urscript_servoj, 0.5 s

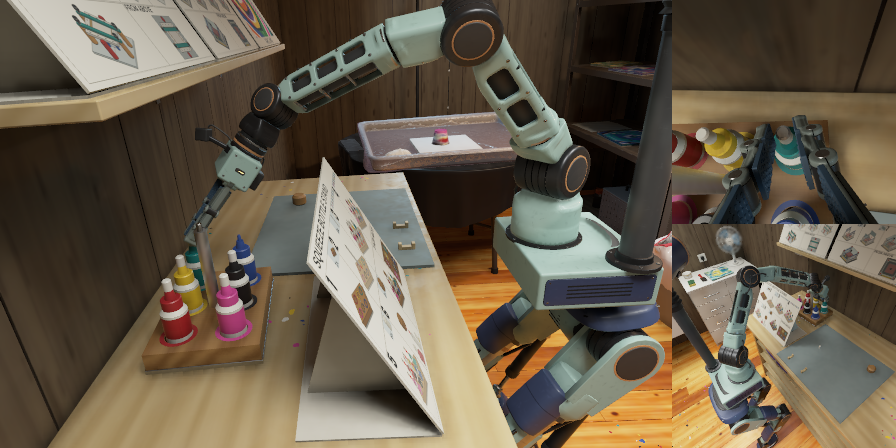R joints -35 37 -44 88 63 37 -57, 735 100 1003, 62 21 -76, 31 -95 0, 21. Torso joints 277. Base. Camera 428 877 1342, 4 -92 -40, -100 -2 -7
servoj([-0.6054, 0.6373, -0.7748, 1.5335, 1.1057, 0.6444, -0.9879])
rq_move(216)
set_torso([0.277])
set_base([0.000, 0.000, 0.0000])

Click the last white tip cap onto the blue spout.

servoj([-0.5892, 0.5346, -0.8060, 1.6302, 1.0569, 0.7229, -1.0721])
rq_move(199)
set_base([0.000, 0.000, 0.0001])
